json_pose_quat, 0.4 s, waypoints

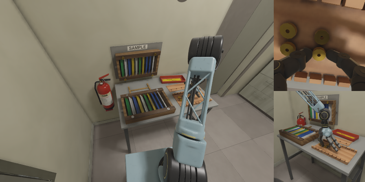R 617 -416 24, 0 0 -100, 21 -98 0, 26, tips 0 -26 176, 30 121 160, 0 23 178, -30 123 159. Base. Camera 21 191 795, 71 -10 -70, -15 -99 0
{"arm": {"position": [0.617, -0.416, 0.024], "rotation": [0.000, -0.994, -0.108, 0.000], "gripper": 0.026, "thumb": [0.000, -0.026, 0.176], "index": [0.030, 0.121, 0.160], "middle": [0.000, 0.023, 0.178], "ring": [-0.030, 0.123, 0.159]}, "base": [0.000, 0.000, 0.000]}

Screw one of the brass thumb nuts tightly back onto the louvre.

{"arm": {"position": [0.617, -0.416, 0.023], "rotation": [-0.001, -0.994, -0.108, 0.000], "gripper": 0.006, "thumb": [0.000, -0.016, 0.173], "index": [0.030, 0.120, 0.161], "middle": [0.000, 0.008, 0.173], "ring": [-0.030, 0.120, 0.161]}}
